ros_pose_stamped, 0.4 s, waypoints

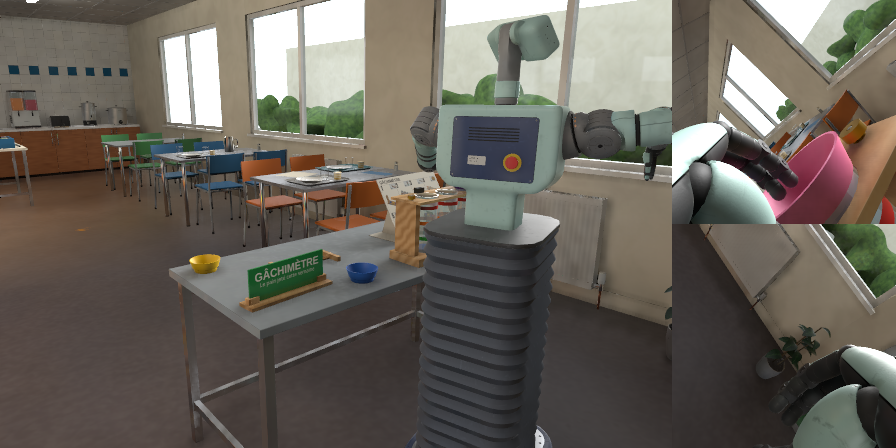R 414 -340 372, 0 0 -100, 100 0 0, 26, tips 13 21 104, 18 59 105, 3 59 105. L 612 226 282, 44 34 -83, -63 -55 -55, 34, tips 13 -14 105, 17 -61 106, 3 -61 105. Base. Camera -1416 -423 621, 79 56 -25, 57 -82 -1
right_pose: {position: {x: 0.4141, y: -0.3404, z: 0.3717}, orientation: {x: -0.708, y: -0.707, z: -0.001, w: 0.001}}
right_gripper: {position: 0.0257}
right_thumb: {thumb_x: 0.0126, thumb_y: 0.0207, thumb_z: 0.1041}
right_index: {index_x: 0.0179, index_y: 0.0590, index_z: 0.1051}
right_middle: {middle_x: 0.0034, middle_y: 0.0590, middle_z: 0.1049}
left_pose: {position: {x: 0.6124, y: 0.2255, z: 0.2818}, orientation: {x: -0.869, y: 0.400, z: -0.137, w: 0.256}}
left_gripper: {position: 0.0340}
left_thumb: {thumb_x: 0.0128, thumb_y: -0.0145, thumb_z: 0.1048}
left_index: {index_x: 0.0173, index_y: -0.0612, index_z: 0.1057}
left_middle: {middle_x: 0.0034, middle_y: -0.0608, middle_z: 0.1052}
base: {forward: 0.0000, left: 0.0000, turn_left: 0.000}

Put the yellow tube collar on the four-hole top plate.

right_pose: {position: {x: 0.4132, y: -0.3402, z: 0.3720}, orientation: {x: -0.708, y: -0.707, z: -0.001, w: 0.000}}
right_gripper: {position: 0.0259}
right_thumb: {thumb_x: 0.0124, thumb_y: 0.0204, thumb_z: 0.1042}
right_index: {index_x: 0.0179, index_y: 0.0586, index_z: 0.1055}
right_middle: {middle_x: 0.0034, middle_y: 0.0589, middle_z: 0.1054}
left_pose: {position: {x: 0.5862, y: 0.2804, z: 0.3318}, orientation: {x: -0.871, y: 0.400, z: -0.135, w: 0.252}}
left_gripper: {position: 0.0311}
left_thumb: {thumb_x: 0.0129, thumb_y: -0.0175, thumb_z: 0.1049}
left_middle: {middle_x: 0.0035, middle_y: -0.0608, middle_z: 0.1053}
base: {forward: -0.0005, left: 0.0001, turn_left: 0.000}
